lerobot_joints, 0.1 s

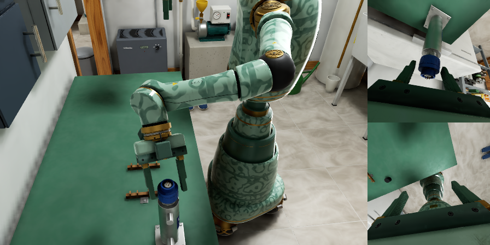R joints 127 16 -100 96 -93 105 -137, 410 -24 380, 0 0 -100, 0 -100 0, 110. L joints 84 86 -88 79 92 -111 -35, 332 731 206, -23 55 -80, -92 -39 -1, 64. Torso joints 372. Base. Camera 269 1161 732, 5 -79 -61, -100 -7 0
{"right_j1.pos": 126.8, "right_j2.pos": 15.7, "right_j3.pos": -99.6, "right_j4.pos": 95.8, "right_j5.pos": -93.2, "right_j6.pos": 105.2, "right_j7.pos": -136.6, "right_grip.pos": 100, "left_j1.pos": 83.5, "left_j2.pos": 86.5, "left_j3.pos": -88.3, "left_j4.pos": 79.5, "left_j5.pos": 91.6, "left_j6.pos": -110.5, "left_j7.pos": -35.4, "left_grip.pos": 58, "t1.pos": 372.0, "forward.pos": 0.0, "left.pos": 0.0, "turn_left.pos": 0.0}

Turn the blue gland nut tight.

{"right_j1.pos": 126.9, "right_j2.pos": 15.8, "right_j3.pos": -99.5, "right_j4.pos": 95.9, "right_j5.pos": -93.2, "right_j6.pos": 105.2, "right_j7.pos": -136.4, "right_grip.pos": 100, "left_j1.pos": 84.9, "left_j2.pos": 78.9, "left_j3.pos": -85.7, "left_j4.pos": 60.9, "left_j5.pos": 106.3, "left_j6.pos": -120.5, "left_j7.pos": -21.3, "left_grip.pos": 58, "t1.pos": 372.0, "forward.pos": 0.0, "left.pos": -0.2, "turn_left.pos": 0.0}
